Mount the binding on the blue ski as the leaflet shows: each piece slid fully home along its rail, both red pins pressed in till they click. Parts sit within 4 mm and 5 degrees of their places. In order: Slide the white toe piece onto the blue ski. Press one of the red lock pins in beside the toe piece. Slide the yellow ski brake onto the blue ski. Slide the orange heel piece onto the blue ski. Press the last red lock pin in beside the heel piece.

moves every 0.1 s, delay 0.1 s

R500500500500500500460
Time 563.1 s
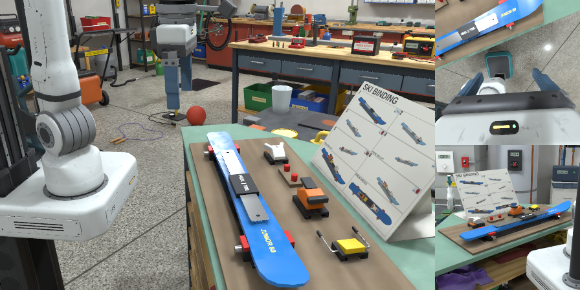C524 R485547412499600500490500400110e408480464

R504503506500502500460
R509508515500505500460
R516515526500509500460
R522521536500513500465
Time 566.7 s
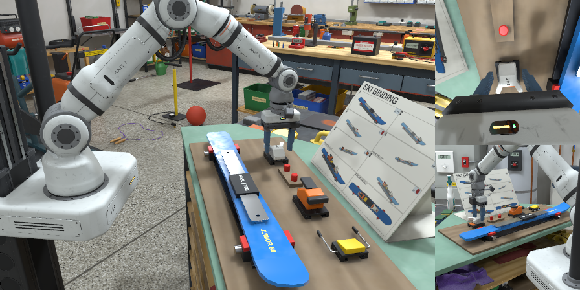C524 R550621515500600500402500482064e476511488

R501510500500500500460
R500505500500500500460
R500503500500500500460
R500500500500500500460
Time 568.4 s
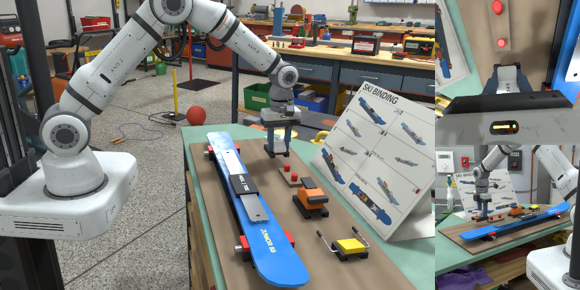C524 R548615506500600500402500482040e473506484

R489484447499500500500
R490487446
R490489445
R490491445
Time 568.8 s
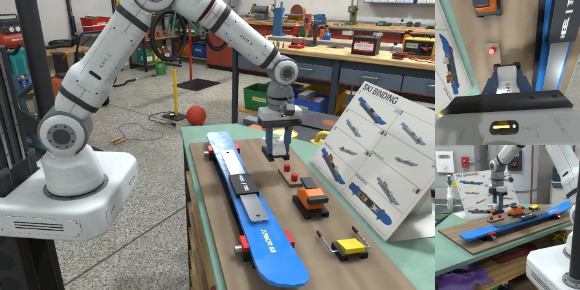C524 R544608485500600500402500482040e466499473

R489491445
R489492445
R490494444
R490495444
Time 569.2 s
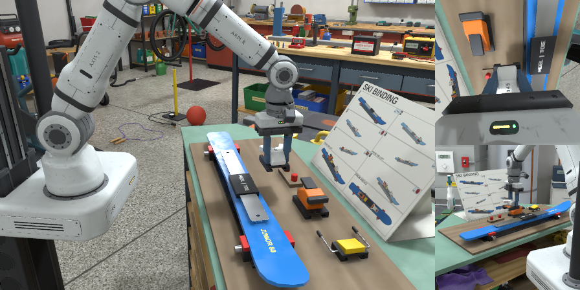C524 R539605462500600500402500482040e461495463

R490496444
R489497445
R489498445
R490499444
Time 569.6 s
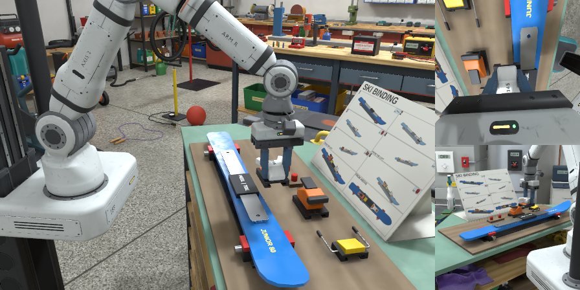C524 R535603439500600500402500482040e458494454

R490501444
R490503445
R490507447
R491511452
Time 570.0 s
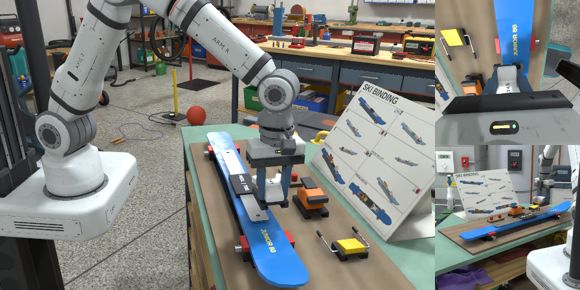C524 R531604417500600500402500482040e457495445

R494514467
R497515483
R499510495
hold
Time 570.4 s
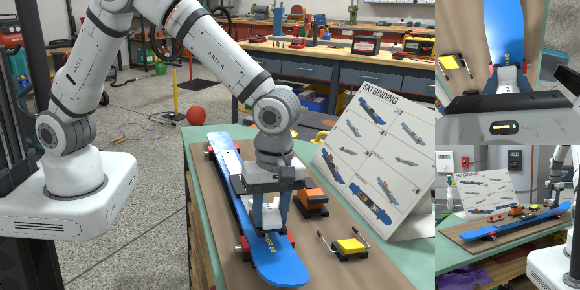C524 R528609402500600500402500482040e459498438

R499500501
hold
hold
hold
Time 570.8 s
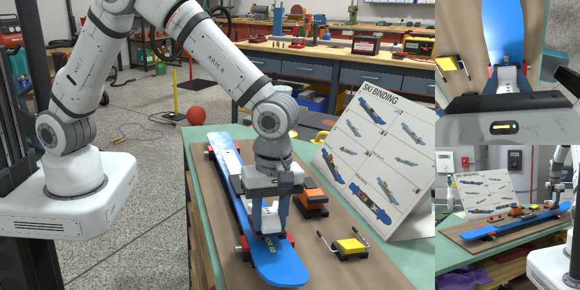C524 R528610402500600500402500482040e459499437

hold
R500505501
R501511501
R500512501
R500509501
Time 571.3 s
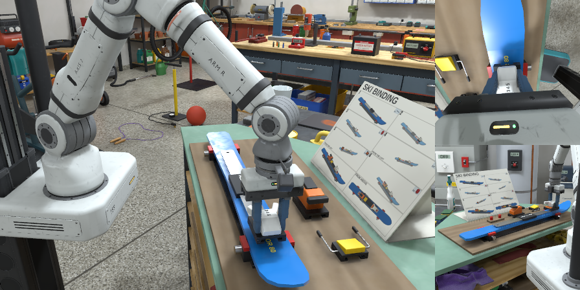C524 R528613402500600500402500482040e460499437

R499504503
R499501505
R499501508
R498501511
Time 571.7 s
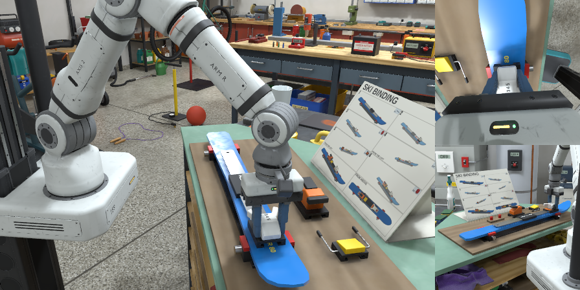C524 R528615403500600500402500482040e461500437

R497500517
R495500522
R494500530
R493500536
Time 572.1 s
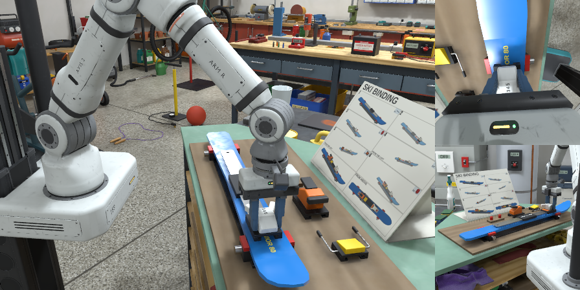C524 R527615410500600500402500482040e460498440

R493500540
R493500539
R494500530
R496500521
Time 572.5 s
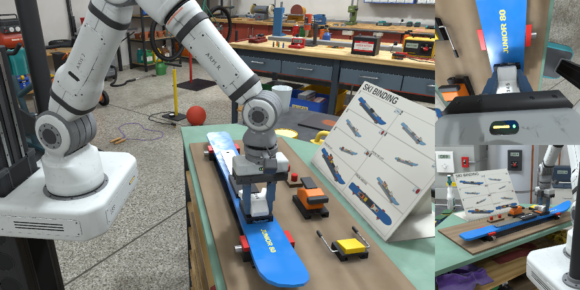C524 R524615425500600500402500482040e457495447

R498500512
R499500508
R499500504
hold
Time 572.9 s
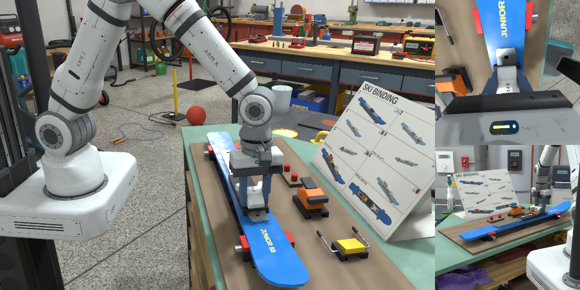C524 R523615431500600500402500482040e456494450

hold
R500500502500500500512
R500500501
hold
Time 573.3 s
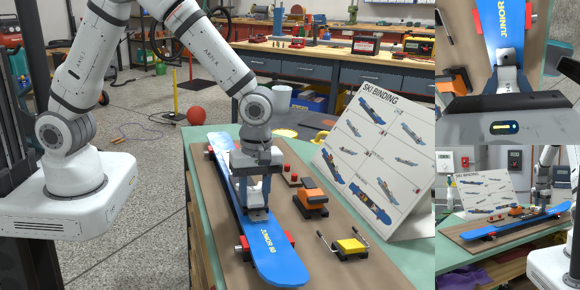C524 R523615431500600499402500482040e456494451

hold
hold
hold
hold
R500489500
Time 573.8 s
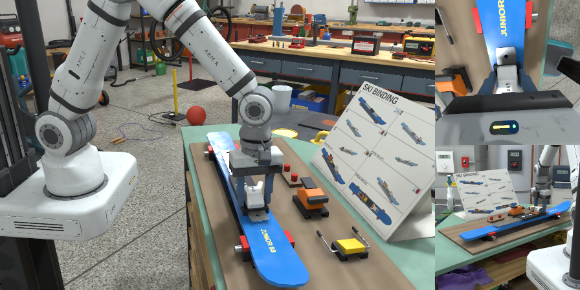C524 R523615431500600499402500482052e456494451

R500476501
R503462505
R508458512500500500486
R518469526
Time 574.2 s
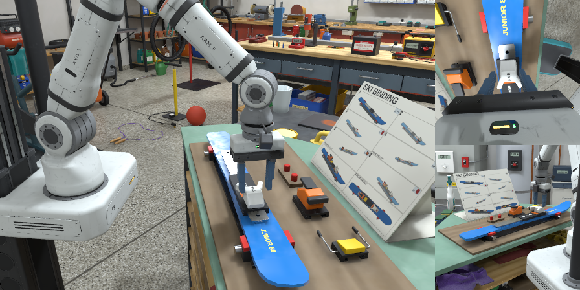C524 R524604433500600499402500482052e452491452

R527486538
R532501545
R532508545501500500500
R530512544
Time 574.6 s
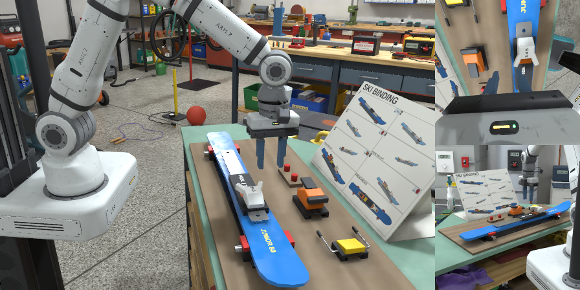C524 R535599448499600499402499482038e454492457

R530516543
R531519543
R530521542
R528524539
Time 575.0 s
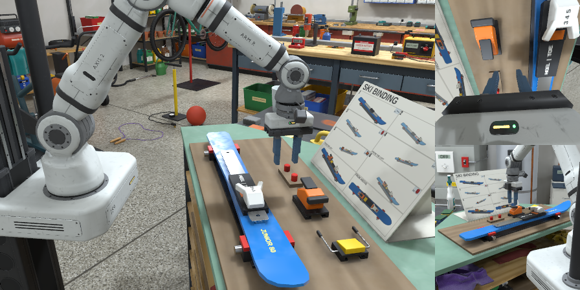C524 R547606465499600499402499482038e466498464

R524526535
R516524524
R508518512
R502510503
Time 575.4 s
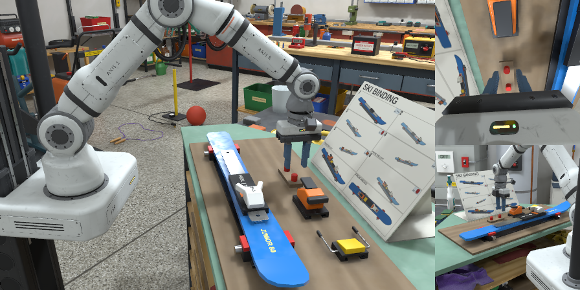C524 R556616478499600499402499482038e476507470

hold
R500501500
hold
hold
R500509501
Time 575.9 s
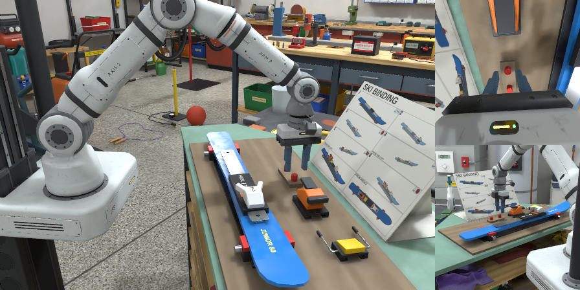C524 R556618478500600500402500482038e478509471

R499518502
R499521502
R500516501500500500462
R500508501
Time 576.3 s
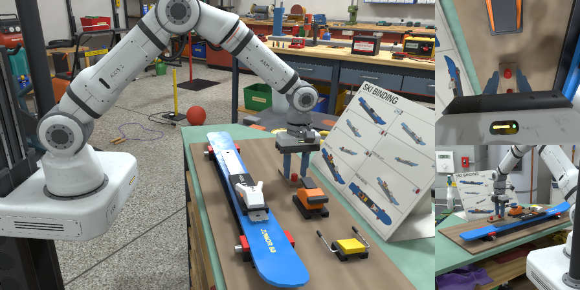C524 R556624479500600500402500482038e480511471

R500503501
hold
hold
hold
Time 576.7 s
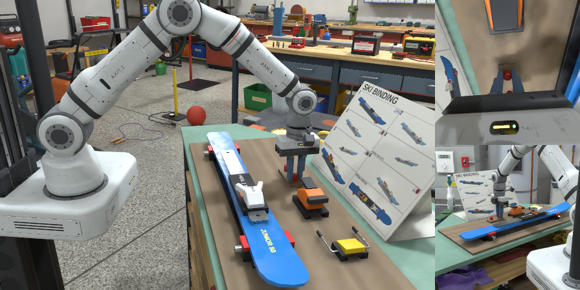C524 R556626479500600500402500482018e481512472

hold
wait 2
R500487499
R498474497
R491464484
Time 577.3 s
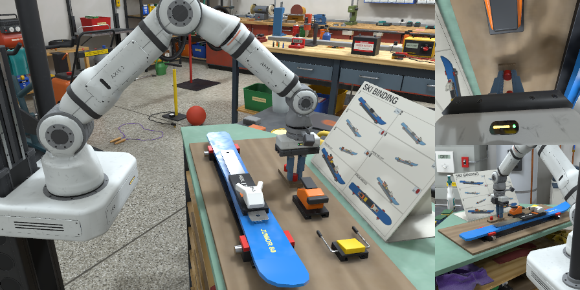C524 R556624479500600500402500482017e480512471

R482465470
R477468458
R475472454
R474476452
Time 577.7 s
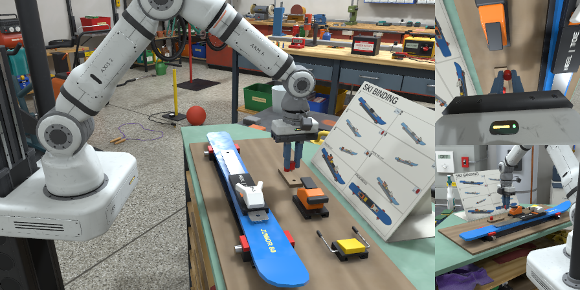C524 R550610468500600500402500482017e471502466

R474479451
R473483451
R473485450
R472490449
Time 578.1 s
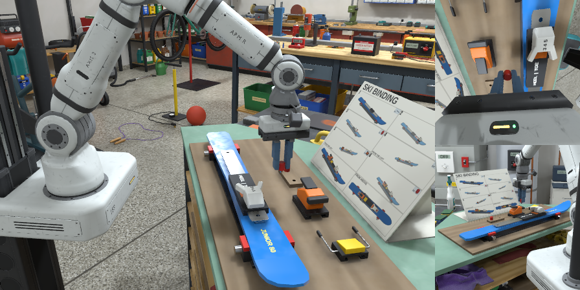C524 R539601449500600500402500482017e460495458

R472496449
R474508453
R478519460
R486524475
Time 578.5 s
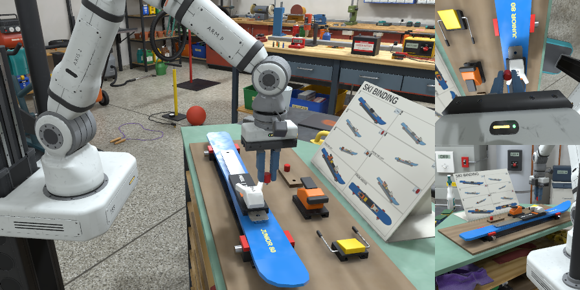C524 R528600428500600501402500482017e452491451

R495522489
R500513498
R500506500
hold
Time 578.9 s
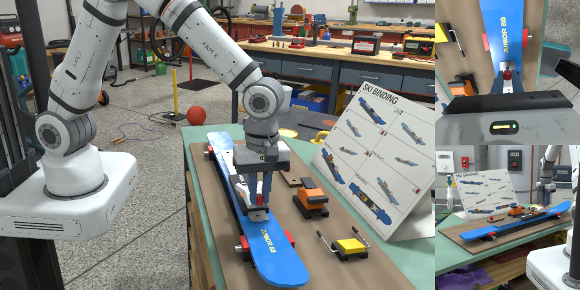C524 R525608422500600500402500482017e454493447

hold
hold
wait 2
R499505501
R499511502
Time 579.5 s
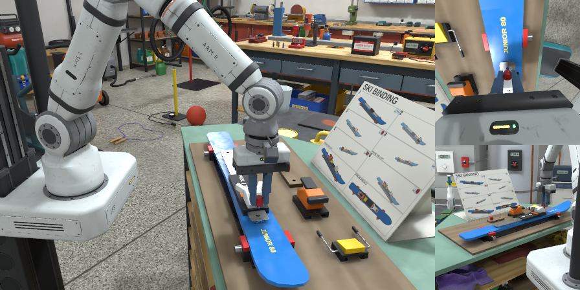C524 R525609422500600500402500482017e455493447

R499512502
R500509501
R500508500
R500508500
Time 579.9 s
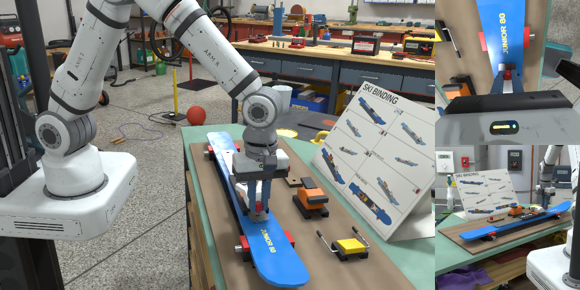C524 R524613422500600500402500482017e456494447

R501508500
R500508500
R500510500
R500511500
